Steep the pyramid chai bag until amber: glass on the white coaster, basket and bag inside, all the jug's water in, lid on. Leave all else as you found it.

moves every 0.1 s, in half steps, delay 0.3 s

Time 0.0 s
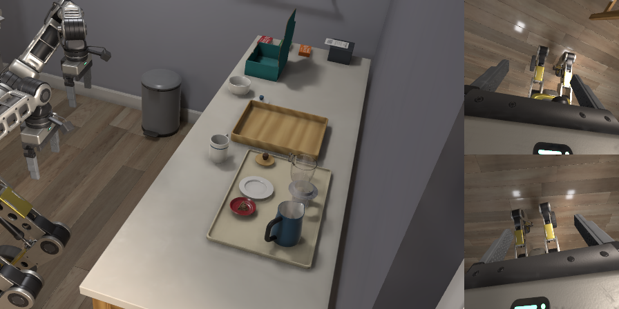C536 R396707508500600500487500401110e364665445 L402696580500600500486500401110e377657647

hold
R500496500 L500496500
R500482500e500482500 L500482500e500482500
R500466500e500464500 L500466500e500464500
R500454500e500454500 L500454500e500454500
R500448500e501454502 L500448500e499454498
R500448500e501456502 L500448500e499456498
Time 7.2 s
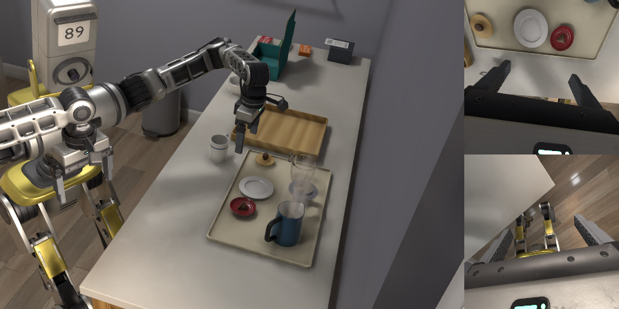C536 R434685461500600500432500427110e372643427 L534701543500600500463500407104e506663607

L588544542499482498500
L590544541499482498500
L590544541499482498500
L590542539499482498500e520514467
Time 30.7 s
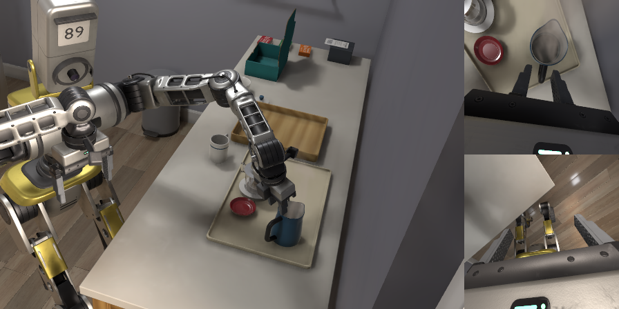C536 R434685461500600500432500426110e372643427 L552716491526594520561500420035e512660549

hold
L500498500
L500500500
L500508500
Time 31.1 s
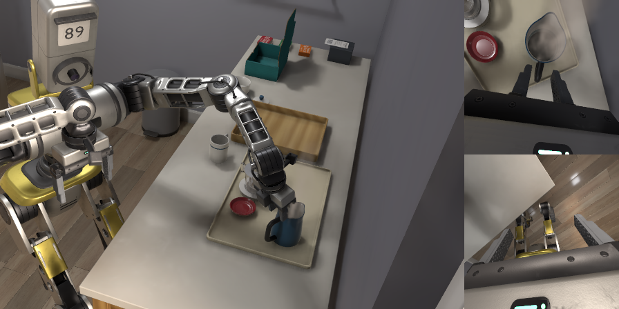C536 R434684461500600500432500426110e372643427 L552718489527594521561500421035e511662545

L500520500
L501538502e503510497
L499552502e505514495
L498560501
L498562501500498500500
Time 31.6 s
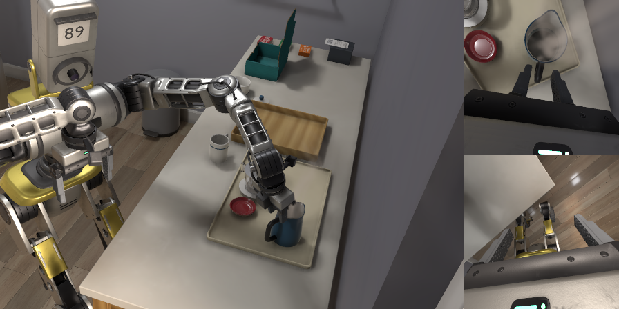C536 R434685461500600500432500426110e372643427 L552721489527594521561500421035e512663545

L501560502
L500556500
L498542501
L498526501
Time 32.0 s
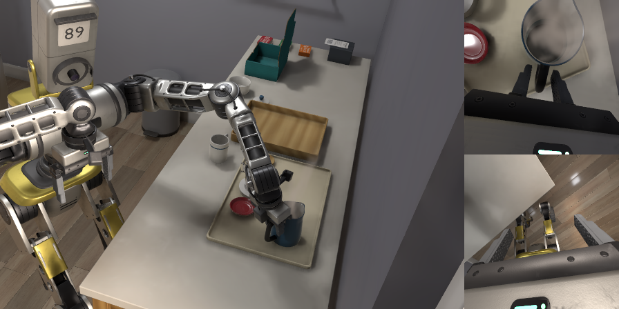C536 R434684461500600500432500426110e372643427 L552734489527594521562500421035e513667544

L500514500
L500508500
hold
L500500500
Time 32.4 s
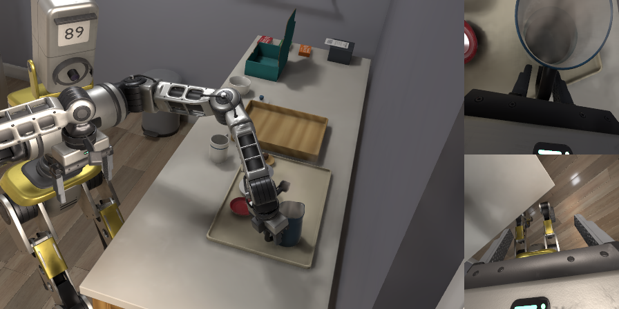C536 R434684461500600500432500426110e372643427 L552742490527594521562500421035e513672544

L500500500500500500465
L500500500
hold
hold
L500498500
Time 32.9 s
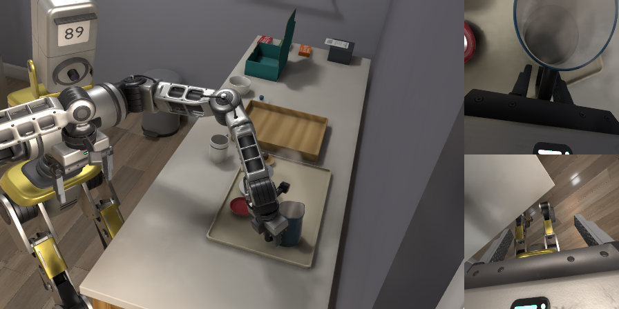C536 R434685461500600500432500426110e372643427 L552743490527594521562500421035e513672544

L500494500
L500488500
L500482500
L502480499
hold
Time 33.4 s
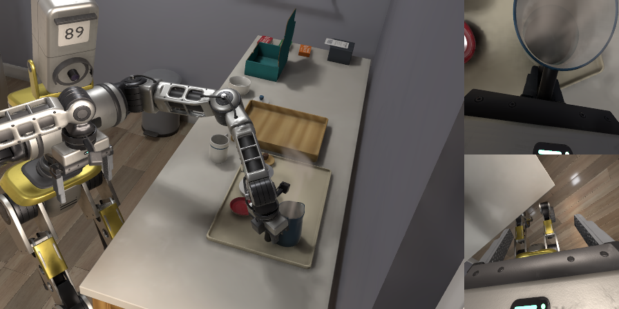C536 R435685461500600500432500426110e372643427 L552743490527594521562500421014e513672544

L500492500
hold
L500494500501500498500
hold
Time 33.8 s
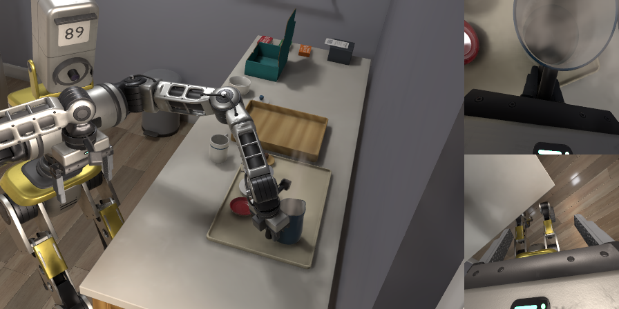C536 R435685461500600500432500426110e372643427 L552740490526594521562500421014e513671544

L500488500
L498478501
L491464505499496502500
L482454511495490505500
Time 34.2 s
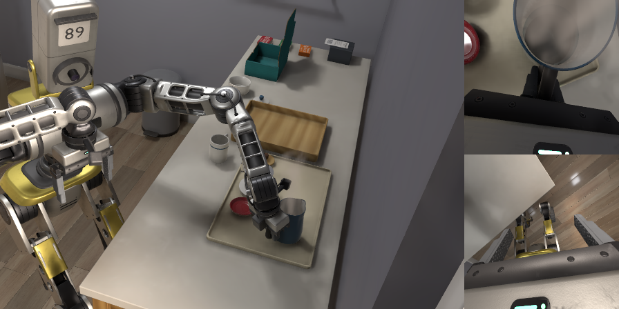C536 R435685461500600500432500426110e372643427 L552740490527594521562500421014e513671544

L467456522491482511500
L453466532485474514500
L445470540480468518500
L443470543476466519500
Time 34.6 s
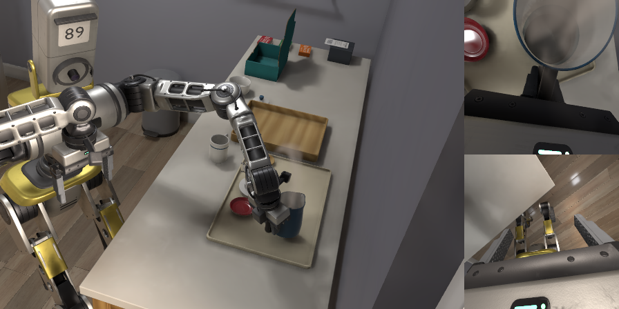C536 R435685461500600500432500426110e372643427 L550733491524595520565500424014e514668547

L444470545474466520500
L448472544474466518500e500496598
L456474537477470515500e496502588
L465478532482476511500e493506572
